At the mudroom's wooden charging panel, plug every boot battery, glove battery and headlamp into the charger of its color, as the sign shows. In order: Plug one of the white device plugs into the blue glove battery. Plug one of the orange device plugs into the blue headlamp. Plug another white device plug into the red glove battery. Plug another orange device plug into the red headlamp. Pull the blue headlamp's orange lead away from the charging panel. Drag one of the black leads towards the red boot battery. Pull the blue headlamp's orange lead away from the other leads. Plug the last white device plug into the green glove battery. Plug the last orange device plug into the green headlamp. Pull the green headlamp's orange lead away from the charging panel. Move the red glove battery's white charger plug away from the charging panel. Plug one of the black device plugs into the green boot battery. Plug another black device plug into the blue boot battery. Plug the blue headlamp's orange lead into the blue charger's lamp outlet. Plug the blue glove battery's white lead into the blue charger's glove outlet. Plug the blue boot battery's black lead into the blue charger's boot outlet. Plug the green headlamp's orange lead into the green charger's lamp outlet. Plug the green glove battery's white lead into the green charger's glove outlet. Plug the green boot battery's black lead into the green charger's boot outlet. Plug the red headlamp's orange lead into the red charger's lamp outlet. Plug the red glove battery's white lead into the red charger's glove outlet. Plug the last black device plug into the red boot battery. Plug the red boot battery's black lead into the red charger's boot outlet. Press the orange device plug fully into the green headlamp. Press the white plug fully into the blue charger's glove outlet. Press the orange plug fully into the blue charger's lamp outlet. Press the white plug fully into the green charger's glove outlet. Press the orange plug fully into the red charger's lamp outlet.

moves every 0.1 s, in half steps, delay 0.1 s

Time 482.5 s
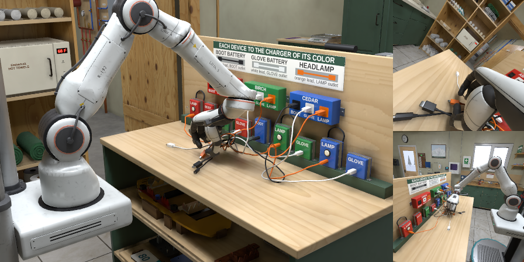C517 R505633627493597525441476577012t524543654i525591657m509562605r486557593l469555585e462512554

hold
R498498499
hold
R498500499
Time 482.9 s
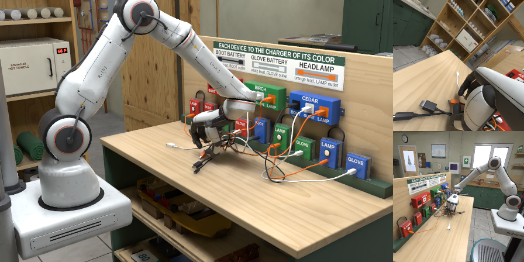C517 R505633627493597525441476577012t524543654i525591657m509562605r486557593l469555585e462511554

R503508499
R506514502
R505514503
R502510504
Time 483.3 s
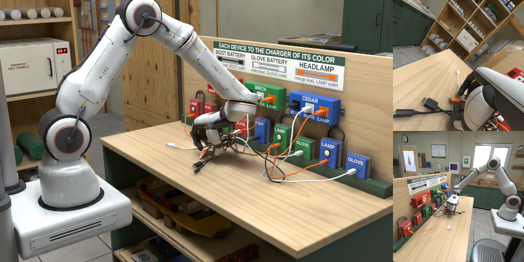C517 R506636628493597525441476577012t524543654i525591657m509562605r486557593l469555585e464513555

hold
R500500500
Rt500502500i500497500
Rt500504500i500495500
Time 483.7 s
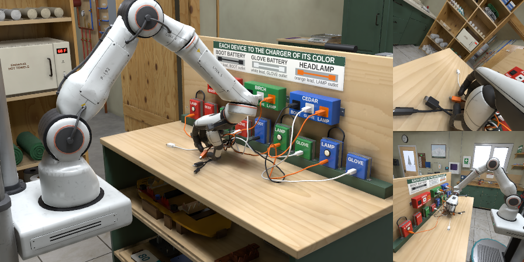C517 R506637628493597525441476577012t524543654i525590657m509562605r486557593l469555585e465514555

R498498499i500495500
Rt500503500i501495500
Rt500502500i501495500
Rt500503500i501495500
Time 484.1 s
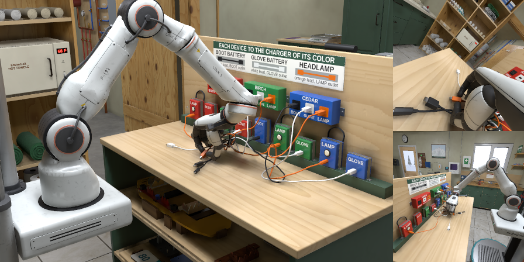C517 R506637628493597525441476577004t525547655i526584657m509562605r486557593l469555585e465514555

Rt500503500i500495500
Rt500504500i500495500
Rt500499500i500499499
Rt500503499i501496498m500500499r500501499l501500499
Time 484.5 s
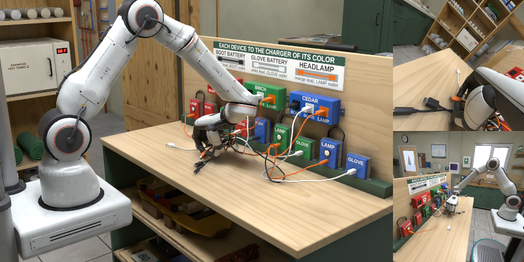C517 R506637628493597525441476577001t525549655i526580658m509562605r486557593l469555585e465514555

Rt500506497i501493496m500500495r500501496l501501496
Rt500508497i501491496r500500496
Rm500500495r500500496l501501496
Rm500500496r500500496l501501497
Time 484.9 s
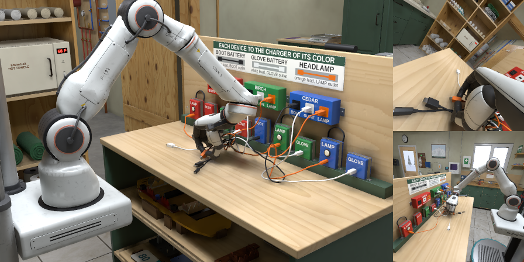C517 R506637628493597525441476577000t524550654i526579657m509562600r486557589l470557581e465514555

Rt501507497m500500496r500500496l501501497
Rm500500496r499501496l500501497
Rm500500496r499501496l500500497
R498496499t501509497i502490495m500500496r500501496l500501497
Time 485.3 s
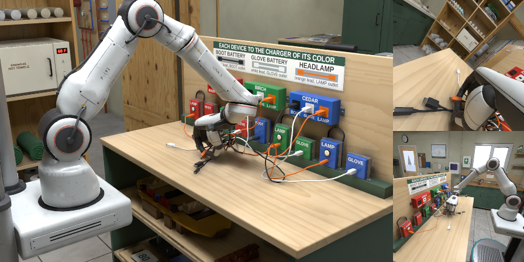C517 R506637628493597525441476577000t525551654i526579657m509562595r486558584l470558576e465514555

R497486498t502517492i504483490m500501497r500502498
R496478499502502501500t503523488i505477485m500501497r500502498l500501498
R497478498502512504500m500501498
R497482498503524507500t503524488m500501498r499502498l500500498
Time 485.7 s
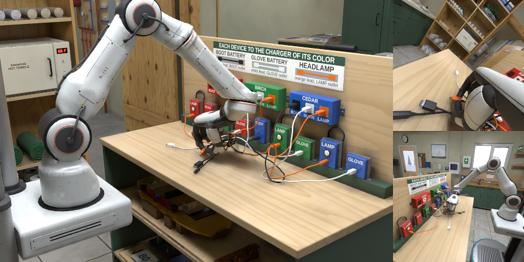C517 R506633628493596525444475579000t525551654i526579657m509563591r486560581l469559574e463512554

R498484496504532508500l500500499
R498488496504534508500
R498488499504534508500
R499488502504534508500
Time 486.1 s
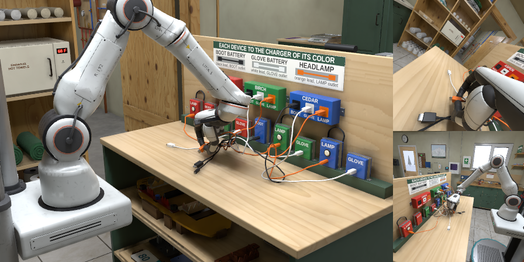C517 R506631628494595530467470589000t525552654i526579657m509564589r485561580l469559573e457507550

R497488501504536508500
R498488499503536507500
R497488501503536507500
R499488502503536507500
